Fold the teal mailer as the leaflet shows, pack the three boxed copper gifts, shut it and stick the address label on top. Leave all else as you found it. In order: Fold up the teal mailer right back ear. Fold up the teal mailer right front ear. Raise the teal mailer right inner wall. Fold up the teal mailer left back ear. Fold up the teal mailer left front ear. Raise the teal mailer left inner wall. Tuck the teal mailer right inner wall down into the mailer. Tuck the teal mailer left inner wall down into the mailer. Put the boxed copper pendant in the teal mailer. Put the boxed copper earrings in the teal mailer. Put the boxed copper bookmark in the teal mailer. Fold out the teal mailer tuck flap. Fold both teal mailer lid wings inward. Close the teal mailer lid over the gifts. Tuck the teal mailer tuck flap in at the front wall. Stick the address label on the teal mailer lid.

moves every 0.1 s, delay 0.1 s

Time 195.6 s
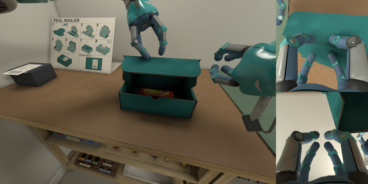C535 R545520310497530595435427521018t500484623i515500623m500515623r484500623e618505252 L511521326537584460422504438040t500527623i527500623m500474623r474500623e429486312 E513534

R448490499486490506500e467495532
R444502495494491505500e462508525 L499500498
R444511493499492504500e460516518 Lr497500502
R447513494502492503500e462517512
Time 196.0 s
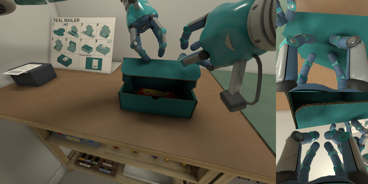C535 R522518309480545587438425525018t500484623i515500623m500515623r484500623e602506264 L511521326536584460422504438040t500527623i527500623m500474623r474500623e429487312 E513534

R466508496502495502500e476511507
R488502497501498501500 Lr496500501
hold
hold
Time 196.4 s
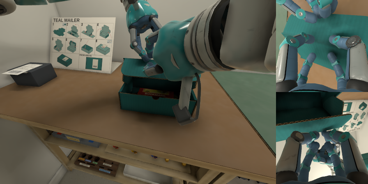C535 R510521308474542587439423519018t500484623i515500623m500515623r484500623e595509266 L511521326536584460422504438040t500527623i527500623m500474623r474500623e429486312 E513534

Lr496500501
hold
R500501499t500505500i495500500m500496500r505500500
R500504500 L500499498
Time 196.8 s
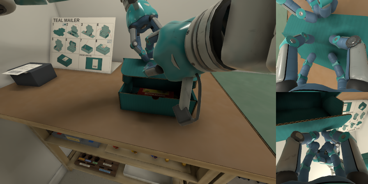C535 R510521308474542587439423519014t500486623i514500623m500514623r486500623e595509266 L511521326536584460422504438040t500527623i527500623m500474623r473500623e429487312 E513534

R500507500t500505500i495500500r505500500
R500508501t500505500i495500500m500496500r505500500 L499499497
R500509502t500505500i495500500m500496500r505500500
R501511503t500505500i495500500m500496500r505500500 Lr498500500
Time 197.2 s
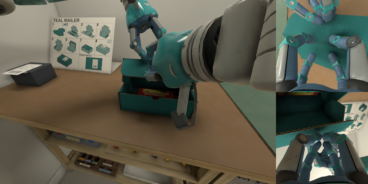C535 R510525309474542587439423519005t500492623i509500624m500510623r490500624e596511264 L511521325536584460422504438040t500527623i527500623m500474623r472500624e429487312 E513534

R501514503t500505500i494500500m500495501r506500500
R501516503m500495500r506500499 L499500498
R501517504t500504499m500494499 L499501497r499500500
R501516506t500506497i490500495m500492496r509500495
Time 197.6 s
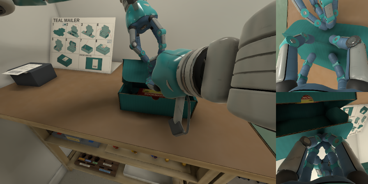C535 R511533311474542587439423519001t500494625i508500626m500508625r492500625e597514262 L510522324536584460422504438040t500527623i527500623m500474623r472500623e428487312 E513534

R501514507t500509495i486500492m500489493r513500493e502501498 L500501498
R502513507t500518489i474500482m500477484r525500483 L500502497r501500500
R502511507t500528478i463500465m500465468r537500467 L499503496
R501510505t500528477i462500464m500465467r537500465 L499504495
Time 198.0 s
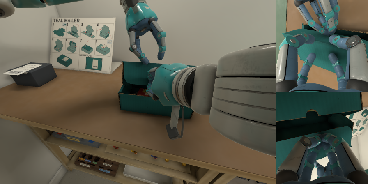C535 R511539313474542587439423519000t500495624i506500624m500506623r494500624e597516260 L510523324537584460422504437040t500527623i527500623m500474623r472500623e428488312 E513534

R501508503m500466468 L499505494
R500506501t500527478i463500465r536500466 L499506493r501500500
R500504501 L499505494
R500501500 L499503496
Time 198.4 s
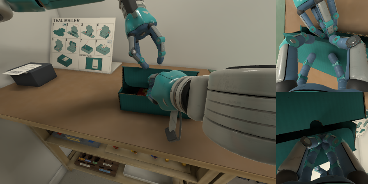C535 R511542314474543587439423519000t500495624i506500624m500505623r495500624e597517259 L510526322537584460422504438040t500527623i527500623m500474623r472500623e426490311 E513534

Rt500525480i465500468m500468471r534500469 Lr501500501
Rt500519486i472500478m500476481r527500479 Lr501500501
Rt500512491i481500487m500484489r518500488
R500498500t500505496i492500495m500494496r507500495 L500501497
R500501499t500504497i494500496m500496497r505500497 L500505494
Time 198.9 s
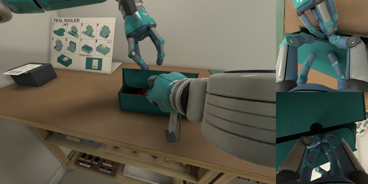C535 R511543314474543587439423519000t500494624i507500624m500507623r494500624e597517259 L510526321537584460422504438040t500527623i527500623m500474623r474500623e426490311 E513534

R499503498m500496497r505500497 L499509492
R499501497 L499510492
R499499497t500505497r505500497 L499510493
R499499497 L499508494r498500501
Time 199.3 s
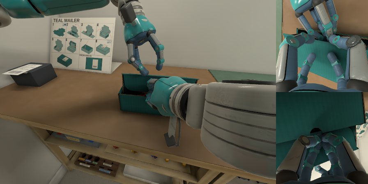C535 R511545313474543587439423519001t500493624i507500624m500508623r494500624e597519258 L509530319537584460422504438040t500527623i527500623m500474623r475500623e425492310 E513534

R498497495 L500508494
R497495490 L500510494r497500501
R498493484t500504497i494500496r504500497 L499511494r496500501
R501491480m500496497e503501498 L499513494
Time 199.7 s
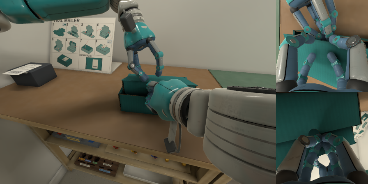C535 R510544308474543587439423519001t500493623i507500624m500507623r493500623e597520257 L509534318536584460422504438040t500527623i527500623m500474623r475500623e424495310 E513534

R508490479 L500514494r495500501
R517490480i494500497 L500514495
R519493485r505500498 L499513497
R510496492 L499510498
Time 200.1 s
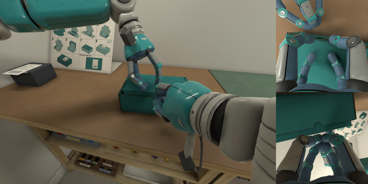C535 R516540301474542587439423519001t500493623i507500624m500508622r493500623e603520254 L509540316536584460422504438040t500527623i527500623m500474623r474500623e423498309 E513534

Rt500500499i499500500m500500501r500500501 L499508498r496500501
Rt500500499 L500505499e500500500
Rt500501500 L500503499
Rt500501500m500498500 L500500500r496500502
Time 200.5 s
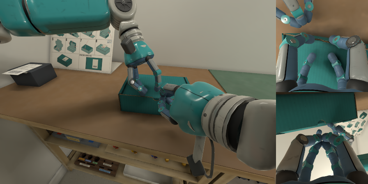C535 R517540300474542587439423519004t500492623i508500624m500509624r491500625e603520253 L509543316536584460422504438040t500527623i527500623m500474623r474500623e423499309 E513534

Rt500501500m500497500
Rr502500499
Ri500500499m500497499r499500499
R506496502498496497500t500490499i509500499m500509499r490500499 L497492499499498499500t500495500i496500500m500505500r503500501
R517490508494489491500 L491475500498495497500r504500500
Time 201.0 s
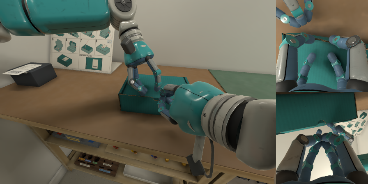C535 R519540301472546584435426518009t500488623i511500624m500510623r488500624e605518254 L508540316538583460423504436036t500524623i526500623m500475623r474500624e422498308 E513534

R526484512491485487500r493500500 L483468502496490493500i496500500
R528482513490483486500t500498500i503500500m500504500e535431510 L474477502494483489500t500498499i496500499m500504499r506500498
R527482513490483485500r500500499e529429506 L469489501492478486500t500499500i498500500m500501500r501500500
R526483513490483485500r501500500 L468493502491477485500
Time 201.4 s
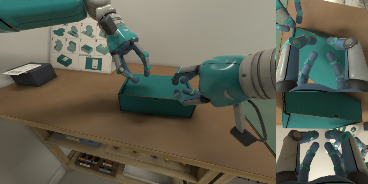C535 R531533307464564568417445508020t500483622i516500623m500516623r483500623e619490257 L497532317562571466445508417029t500521623i522500623m500479623r479500623e404500303 E513534

R526485513489483486500t500501501i499500500 L468494502491476485500
R524487513489483486500m500499500 L468494501491476485500
R521490514489483485500t500501500r501500500 L468494501491476485500
R518493514490483485500t500501500 L469495502491477485500
